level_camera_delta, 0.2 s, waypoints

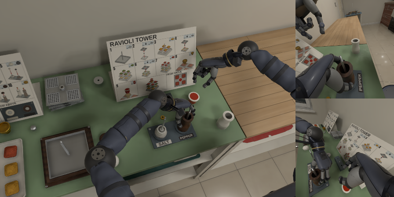R 281 808 579, -22 89 -39, -87 0 49, 16, tips 15 25 124, 15 69 126, 6 43 74, -10 40 66, -21 39 59. L 236 933 464, 30 90 -31, -73 1 -68, 56, tips 17 -10 125, 24 -80 126, 6 -82 125, -10 -41 58, -22 -41 53. Base. Camera 1015, 6 85 52, 100 -7 0

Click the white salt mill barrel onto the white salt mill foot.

R500500500500500500499t500500500i500500500m500500500r500500500l500500500 L497493504500500500510t499504500i500494500m500495500r500500504l501501502 B500500500
